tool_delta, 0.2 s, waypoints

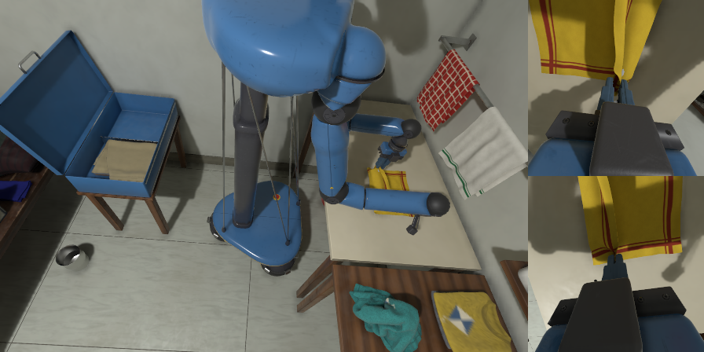R 613 879 505, -3 90 43, 100 6 -4, 2. L 612 869 718, -3 100 0, -100 -3 4, 13. Base. Camera 1215, 8 81 58, 99 -10 0

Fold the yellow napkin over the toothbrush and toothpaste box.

R500500500500500500511 L500500499500500500501 B500500500
